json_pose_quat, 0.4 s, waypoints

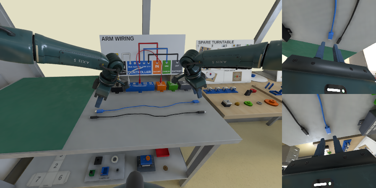R 540 -324 61, 3 -47 -88, 100 7 0, 27. L 492 177 62, 0 47 -88, -100 -1 -1, 27. Base. Camera 117 -4 376, 81 -4 -59, -5 -100 0
{"right": {"position": [0.540, -0.324, 0.061], "rotation": [0.179, 0.662, 0.709, -0.167], "gripper": 0.027}, "left": {"position": [0.492, 0.177, 0.062], "rotation": [0.174, -0.689, 0.682, 0.172], "gripper": 0.027}, "base": [0.000, 0.000, 0.000]}

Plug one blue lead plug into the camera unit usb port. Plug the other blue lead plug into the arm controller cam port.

{"right": {"position": [0.541, -0.324, 0.011], "rotation": [0.179, 0.659, 0.712, -0.166]}, "left": {"position": [0.492, 0.175, 0.012], "rotation": [0.166, -0.721, 0.649, 0.180]}}
